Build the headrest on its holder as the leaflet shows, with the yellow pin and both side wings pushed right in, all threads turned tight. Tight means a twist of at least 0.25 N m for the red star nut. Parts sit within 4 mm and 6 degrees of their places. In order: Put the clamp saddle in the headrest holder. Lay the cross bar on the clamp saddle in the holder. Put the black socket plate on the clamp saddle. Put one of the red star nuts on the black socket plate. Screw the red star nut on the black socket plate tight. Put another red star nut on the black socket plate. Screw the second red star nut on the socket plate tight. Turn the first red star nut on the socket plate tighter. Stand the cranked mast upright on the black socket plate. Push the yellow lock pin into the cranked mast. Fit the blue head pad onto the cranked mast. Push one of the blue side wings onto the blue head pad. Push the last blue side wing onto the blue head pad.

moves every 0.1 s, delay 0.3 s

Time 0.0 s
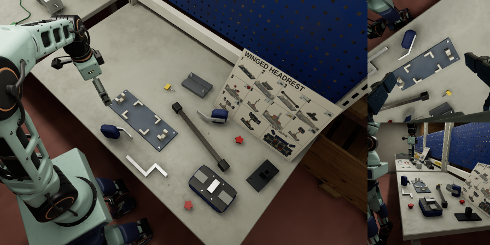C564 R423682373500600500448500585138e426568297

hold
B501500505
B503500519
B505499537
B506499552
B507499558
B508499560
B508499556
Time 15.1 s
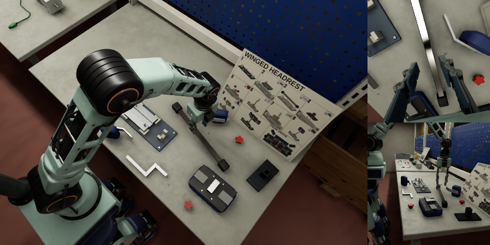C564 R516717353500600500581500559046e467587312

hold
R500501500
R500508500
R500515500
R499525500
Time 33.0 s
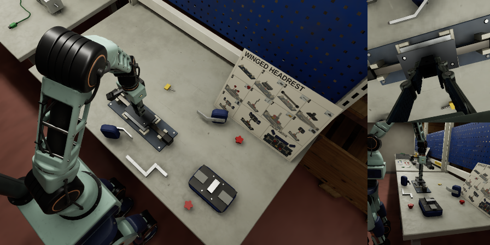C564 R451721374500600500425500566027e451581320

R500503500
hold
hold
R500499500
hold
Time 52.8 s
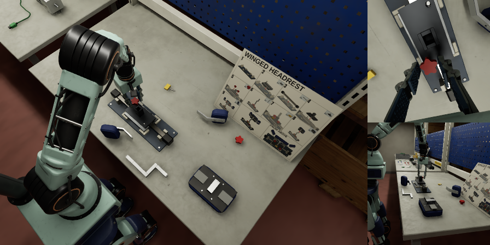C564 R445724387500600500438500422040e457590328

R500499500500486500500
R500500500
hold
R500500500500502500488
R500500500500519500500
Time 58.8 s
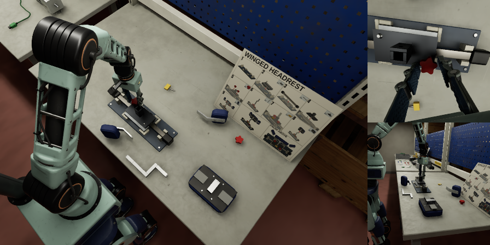C564 R445724387499600500403500524040e444586332

R500500500500447500500
R500500501501446501500
R500500499500446501500
R500500500501449500488
R500500500501483500500
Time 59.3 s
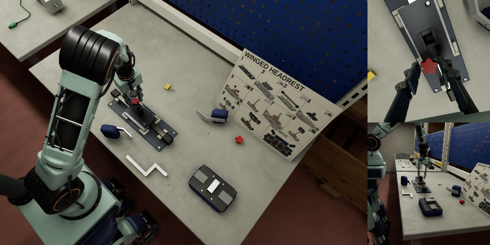C564 R445724387500600500437500422040e457590328

R500500500500526500500
R499500500499549500500
R499500500499555500500
R499500500499554500500
R499500500499554500494
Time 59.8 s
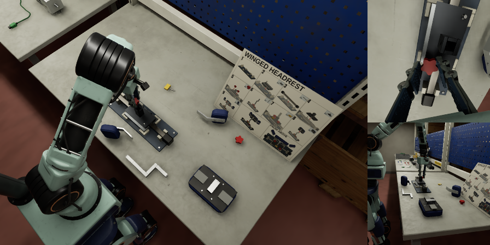C564 R445724387499600500467500406033e460591327

R499500501499555500500e484496506
R499500501499554500500
R499500501499553500500
R499500502499552500500
R499500502500535500500
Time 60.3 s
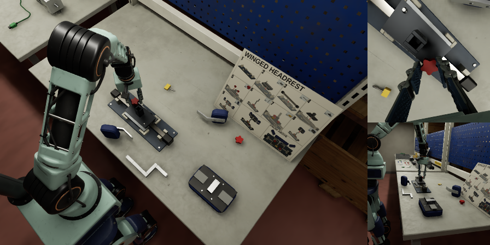C564 R445724387500600500402500481033e449587330

R500500502500514500500
hold
hold
R500500500500500500500
hold
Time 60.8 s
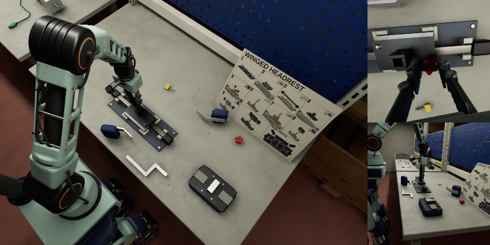C564 R445724386499600500414500552033e442585332

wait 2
R500500501501476500510
R500500502501453500508
R500500502501446500500
R500500500500446500500
R500500500500447500500
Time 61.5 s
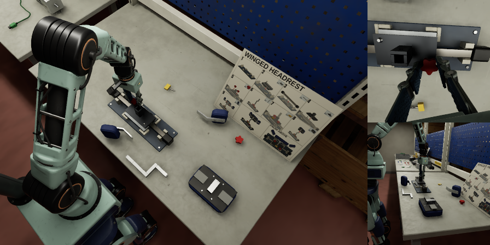C564 R445724387499600500402499519041e445586331

R500500500501447500500
R500500499500447500500
R500500500500447500500
R500500500500448501500
R501500500501455501488
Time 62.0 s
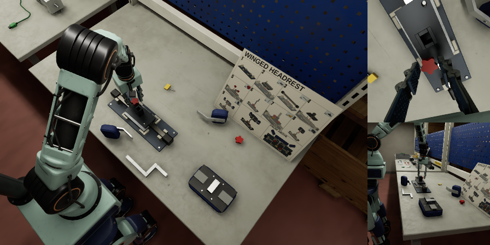C564 R445724387500600500434500425041e455589329

R501500500501492500500e506503498
R499501500500532500500
R498500502500550500500
R499500502499554500500
R499500503499556500500
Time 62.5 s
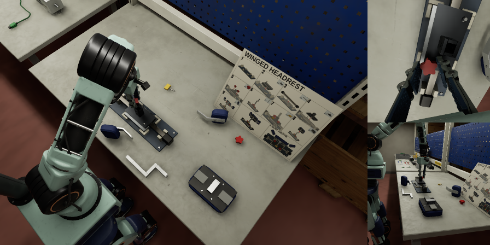C564 R445724386499600500471500404034e461592327

R499500503500556500493
R500500503500555500504
R500500503500555500500
R501500503500555500500
R501500503500547499510
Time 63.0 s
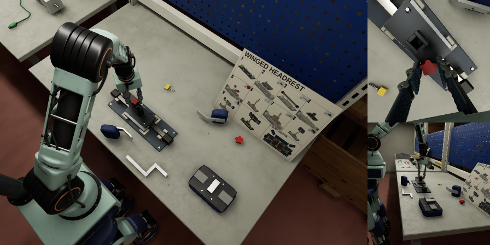C564 R445724386499600499401499484033e449587330

R502500503500510499507
R501500501500469500500
R501500499501450500500
R500500500501447500500e521505494
R499500500500446500500
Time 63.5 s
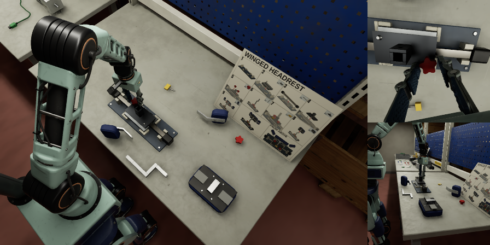C564 R445724387499600500402500519041e445586332

R500500501500447500500
R500500500501446500500
R500500500501447501500
R500500499500446500500
R501500501500455500488
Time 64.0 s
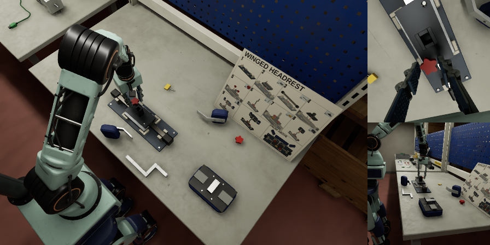C564 R445724387500600500426500433041e453589330

R500500500500493500500
R500500500500533500500
R500500501500551500500
R500500501500555500500
R500500501499555500493
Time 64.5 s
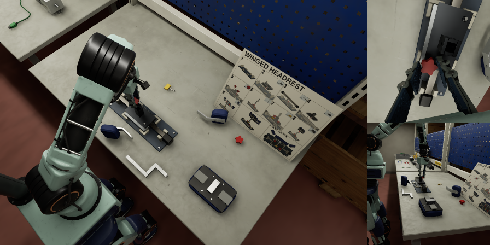C564 R445724387499600500472500404034e461592327

R500500501499555500504e483495505
R500500501499554500500
R500500502499554500500
R500500502499555500500
R501500502500547500510
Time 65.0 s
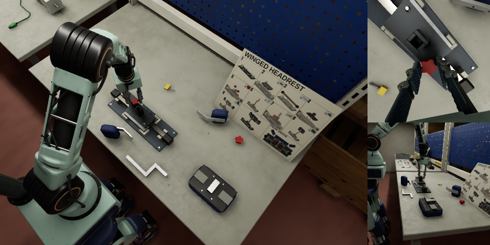C564 R445724387499600500403499474034e451587330

R501500501500510500507
R500500500500468500500
R500500499501450500500
R500500499501446500500
R500500500500447500500
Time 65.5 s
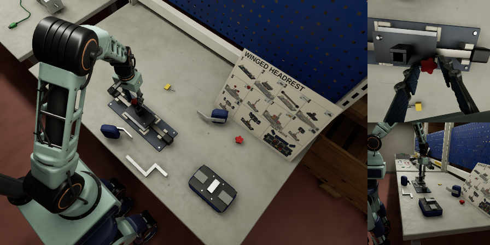C564 R445724387499600500402499519041e445586332

R500500501500447500500
R500501500500447500500e522508495
R500500500501446500500
R500500500501447500500
R500500500500454500488
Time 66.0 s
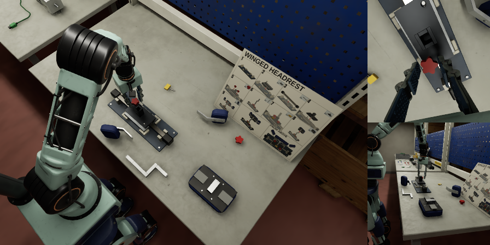C564 R445724387500600500433499426041e456589329

R500501500500491500500
R500500500500533500500
R500500500500551500500
R500500500500554500500
R500501501499554500493
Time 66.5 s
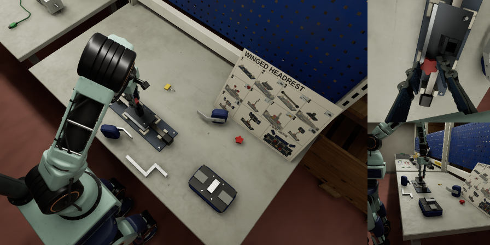C564 R445724387499600500462500408034e459591328

R500501501499554500504
R500500501499553500500
R500500501499553500500
R500500501499554500500e485497505
R500500501500549500500
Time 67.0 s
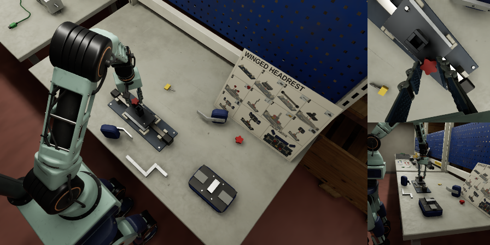C564 R445724387499600500403499475034e450587330

R500500501500530500500
R500500502500511500500
hold
hold
R500500500500500500500
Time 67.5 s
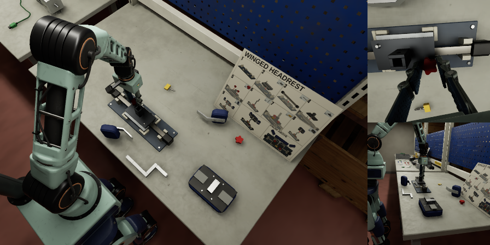C564 R445724387499600500414499551034e442585332

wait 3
R500500500500499500510
hold
R500500500500500500500
R500500500
hold
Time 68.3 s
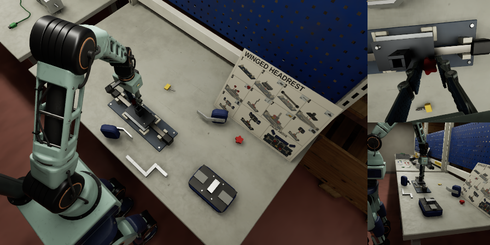C564 R445724387499600500414499552040e442585332

R500496500
R500490500
R501481500
R504473500
R512472498500499500500
R521476496500498500503
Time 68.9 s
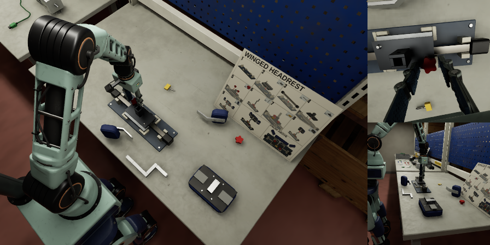C564 R445721387499600500415499552044e442583330

R535484494499497500503
R546492492499497500500
R553499491500497500500
R557501491500496500506
R558501490500496500500
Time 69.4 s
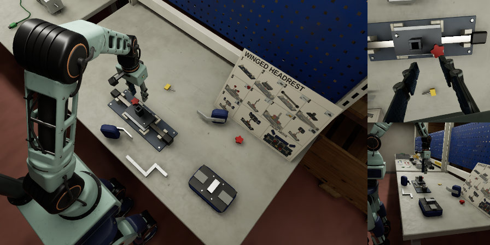C564 R457709385499600499413500549047e445580321

R558502490500496500503
R557502490500496499500
R558501491501496499504
R558501490501496499500
R557502490500497499500
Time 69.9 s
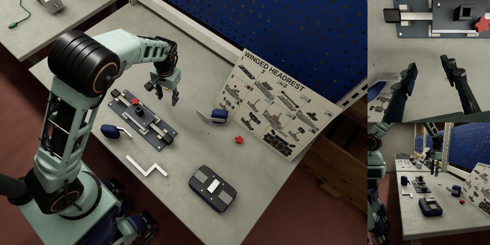C564 R485709380498600499410499543055e457584319

R559502490500497499500
R557502491500496499500
R559501490500496499500
R557501491501496499500
R552502491501496499500
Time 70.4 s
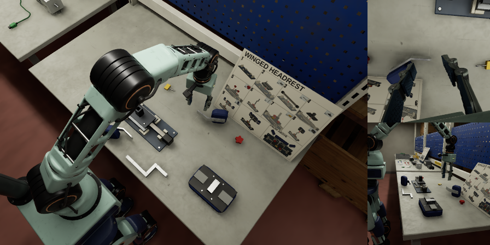C564 R521710374499600500407499536059e475596317

R547502492500497499500
R535501494500498499500
R522500497
R512500498
hold
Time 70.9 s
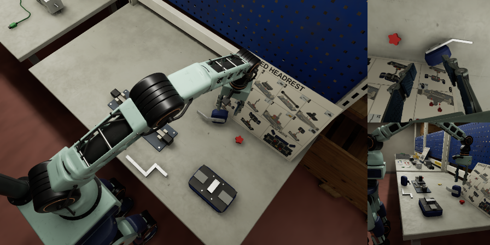C564 R547710370499600500405499530059e486609316

hold
hold
B499499500
B496493500
R500499500 B491485500
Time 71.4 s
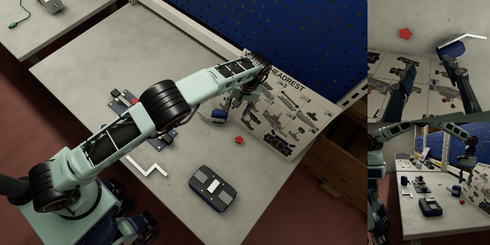C564 R554711369499600500404499529059e489614317

B487477500
B484473500
B483471500
B484473500
B487478501
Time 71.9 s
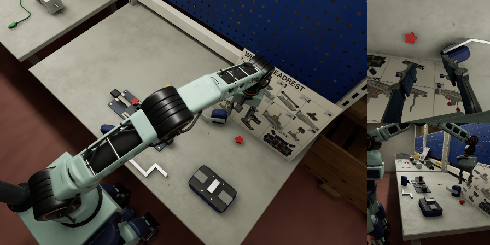C564 R556710362500600500404500529059e491614310

B491486501
B496494500
hold
hold
hold
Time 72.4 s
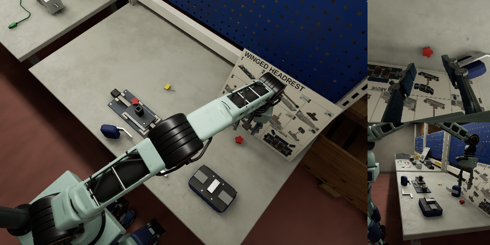C564 R560710347500600500404500529059e495614295

hold
hold
R500507500
R500515500
R501527500
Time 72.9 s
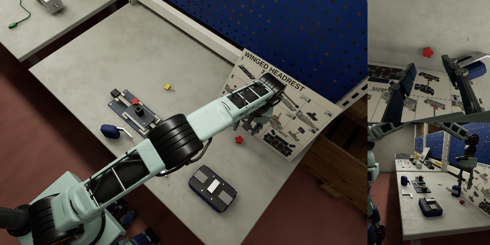C564 R560710348500600500404500529059e495614296

R502536501
R501540501
R501538500501499499500
R501532500
R501524500
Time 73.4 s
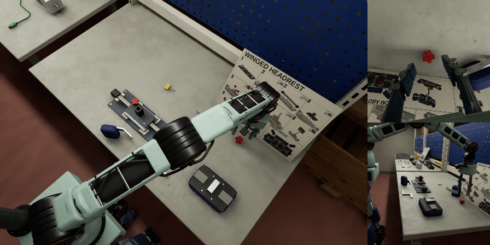C564 R561724348499600500404499529059e497619297

R500515500
R500508500
hold
hold
R499500500500500500460
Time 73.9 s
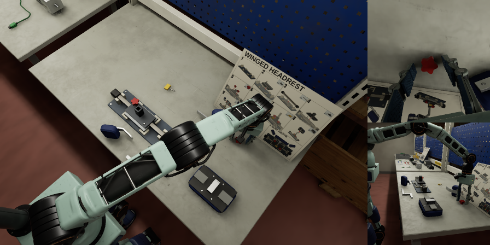C564 R561738348500600501404500528059e500627299

R499500500500500500460
R500500500500500500460
R500500500500500500460
R500500500500500500465
hold
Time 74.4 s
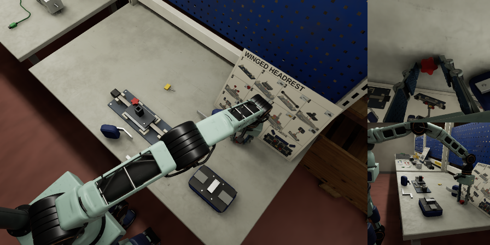C564 R561738348500600501404500528040e500627299

hold
hold
R500495500
R498489500500499500500
R491483501500496500500
R482481503500492500500
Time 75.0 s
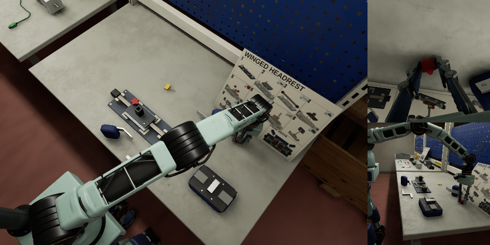C564 R561737348500600501404500528033e500627299

R470482505500485500500
R459485506499480501500
R449488507499476501500
R445491508500474501500
R442493508500472500500
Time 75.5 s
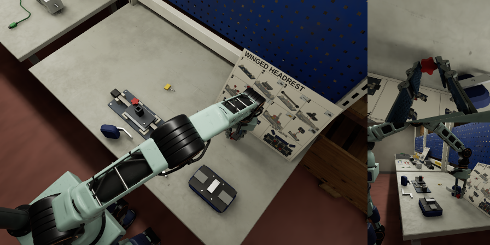C564 R551729349501600501401500511033e496617297

R442493508499472500500
R442493509499472501500
R443494509500472501500
R444494508500473501500
R444493508500473501500e486487499
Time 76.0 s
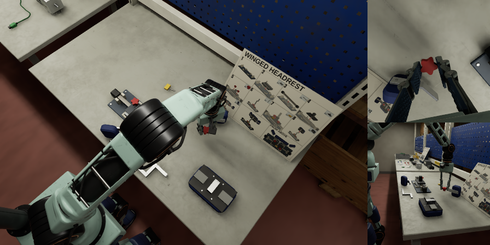C564 R520724354501600500408501461033e485600295

R443493508499473501500e486488501
R444493508499473501500
R442493508500472501500
R443494508500473501500
R449495507500476501500
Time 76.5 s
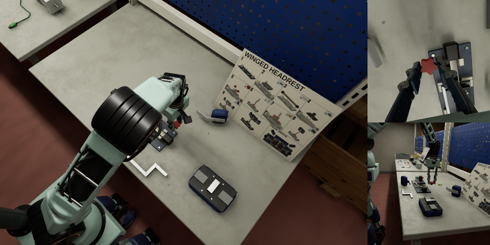C564 R488721358500600500441500420033e475591296

R457495507500479500500
R469496504500485501500
R480497503500490501500
R490499501500495501500
hold
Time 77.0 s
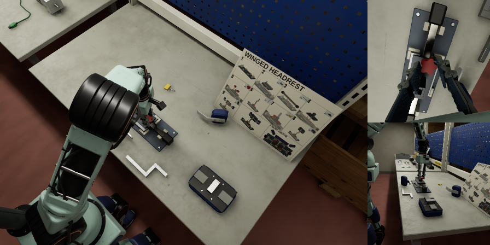C564 R459717362500600500485500401033e466586299

hold
hold
R500503500
R500507499
R500510499
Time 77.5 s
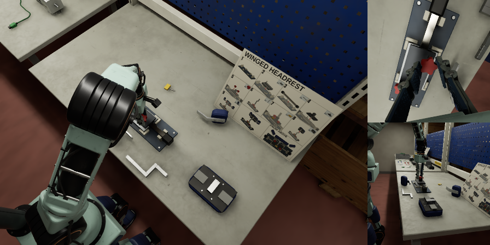C564 R457717362499600500489500401033e466586300

R500512499499500500500
R500510499
R500508499
R500506499
R500504500500503500500
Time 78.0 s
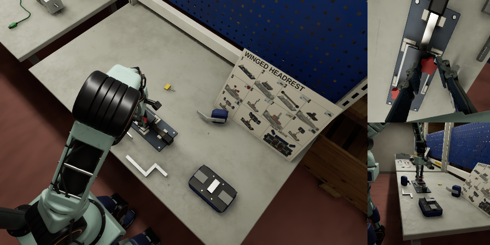C564 R457722362499600499489499401033e467588303

R500502500500521499500
R500502500500540499500
R500502500500548499500
R500502500500549499500
R500502500500550499500
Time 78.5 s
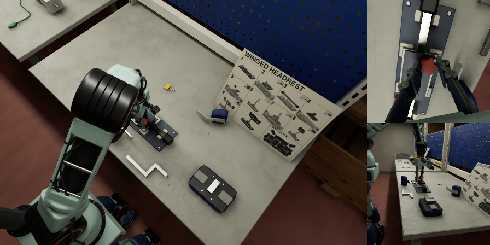C564 R457724361499600499468499405033e466589304

R500502500499551500500
R500502500499549500500
R499502500499549499500
R499502500499550500500
R499502500499547500500
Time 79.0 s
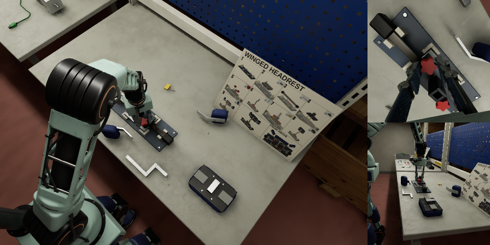C564 R457724361499600500405499470033e456585307

R499502500499528500500
hold
R499502500500502500500
hold
hold
